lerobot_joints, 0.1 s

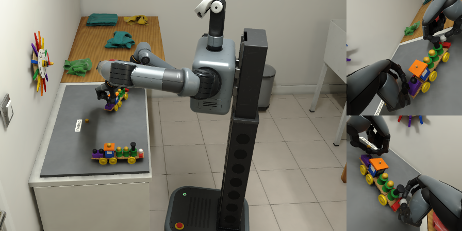R joints 3 18 -6 128 16 -90 8, 512 -247 77, 1 -1 -100, 98 17 1, 5, tips 17 30 108, 25 57 109, 6 45 67, -13 41 59. L joints 98 42 -101 93 -109 40 -124, 549 -55 81, 0 0 -100, -86 50 0, 5, tips 17 -30 107, 25 -58 109, 6 -45 63, -14 -43 56. Torso joints 612. Base. Camera 28 1480 1073, 10 -83 -55, -99 -14 3
{"right_j1.pos": 3.3, "right_j2.pos": 18.4, "right_j3.pos": -5.8, "right_j4.pos": 127.8, "right_j5.pos": 16.5, "right_j6.pos": -90.0, "right_j7.pos": 8.0, "right_grip.pos": 5, "right_thumb_x.pos": 17.2, "right_thumb_y.pos": 30.0, "right_thumb_z.pos": 107.8, "right_index_x.pos": 24.9, "right_index_y.pos": 57.5, "right_index_z.pos": 109.2, "right_middle_x.pos": 5.6, "right_middle_y.pos": 44.6, "right_middle_z.pos": 67.0, "right_ring_x.pos": -13.4, "right_ring_y.pos": 41.4, "right_ring_z.pos": 59.2, "left_j1.pos": 97.7, "left_j2.pos": 41.7, "left_j3.pos": -100.6, "left_j4.pos": 93.2, "left_j5.pos": -109.1, "left_j6.pos": 39.8, "left_j7.pos": -123.9, "left_grip.pos": 6, "left_thumb_x.pos": 17.3, "left_thumb_y.pos": -29.6, "left_thumb_z.pos": 107.4, "left_index_x.pos": 24.9, "left_index_y.pos": -57.8, "left_index_z.pos": 109.0, "left_middle_x.pos": 5.6, "left_middle_y.pos": -45.3, "left_middle_z.pos": 63.3, "left_ring_x.pos": -13.6, "left_ring_y.pos": -43.0, "left_ring_z.pos": 56.0, "t1.pos": 612.3, "forward.pos": 0.0, "left.pos": 0.0, "turn_left.pos": 0.0}

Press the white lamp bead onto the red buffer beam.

{"right_j1.pos": 3.5, "right_j2.pos": 18.2, "right_j3.pos": -6.3, "right_j4.pos": 127.1, "right_j5.pos": 16.0, "right_j6.pos": -89.4, "right_j7.pos": 8.2, "right_grip.pos": 0, "right_thumb_x.pos": 18.4, "right_thumb_y.pos": 33.8, "right_thumb_z.pos": 106.6, "right_index_x.pos": 24.9, "right_index_y.pos": 53.8, "right_index_z.pos": 107.2, "right_middle_x.pos": 5.6, "right_middle_y.pos": 44.6, "right_middle_z.pos": 67.1, "right_ring_x.pos": -13.5, "right_ring_y.pos": 41.7, "right_ring_z.pos": 58.9, "left_j1.pos": 97.0, "left_j2.pos": 41.1, "left_j3.pos": -100.9, "left_j4.pos": 92.4, "left_j5.pos": -109.8, "left_j6.pos": 39.3, "left_j7.pos": -123.7, "left_grip.pos": 0, "left_thumb_x.pos": 18.2, "left_thumb_y.pos": -35.3, "left_thumb_z.pos": 105.3, "left_index_x.pos": 23.9, "left_index_y.pos": -50.9, "left_index_z.pos": 105.1, "left_middle_x.pos": 5.6, "left_middle_y.pos": -45.3, "left_middle_z.pos": 63.2, "left_ring_x.pos": -13.5, "left_ring_y.pos": -43.0, "left_ring_z.pos": 55.9, "t1.pos": 612.3, "forward.pos": 0.0, "left.pos": 0.0, "turn_left.pos": 0.0}
